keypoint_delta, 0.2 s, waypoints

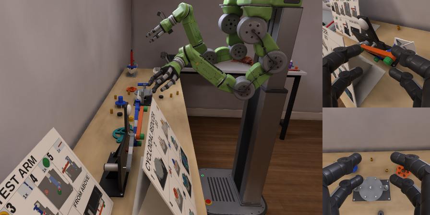R -61 179 1499, -79 61 2, 2 -1 100, 39, tips 18 -27 147, 18 28 146, -18 28 147, -18 -28 147. L -10 309 952, -56 41 -72, -61 39 69, 40, tips 19 28 147, 18 -28 146, -18 -28 146, -18 28 147. Base. Camera 1375, 1 39 92, 100 -3 0

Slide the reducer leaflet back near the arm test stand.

R500500500500500496500500505t500500500i500500500m500500500r500500500 L498446511477519562460528535t500500500i500500500m500500500r500500500 B500500500
